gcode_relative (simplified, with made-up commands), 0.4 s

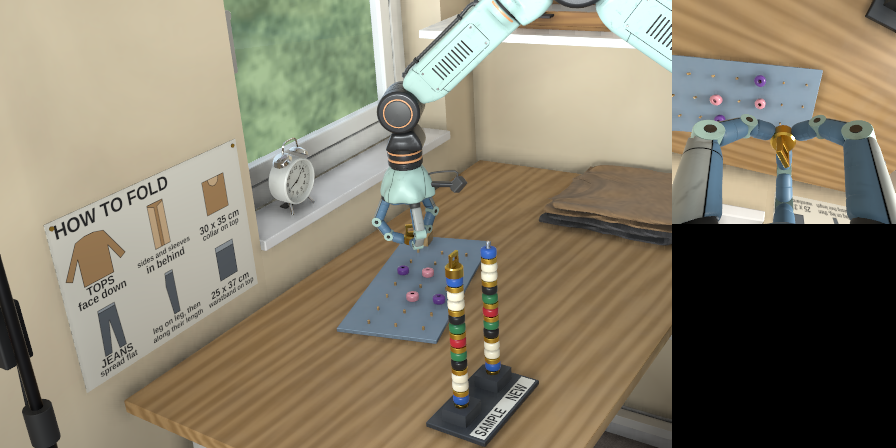R 515 200 154, 0 0 -100, 19 98 0, 20, tips 0 -19 131, 15 9 131, -15 9 131. Base. Camera -259 1373 817, 57 -72 -40, -80 -59 -10

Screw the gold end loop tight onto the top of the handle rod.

G91 G1 X-57.8 Y33.6 Z57.2 A0.1 B0.1 C15.5 S5.8
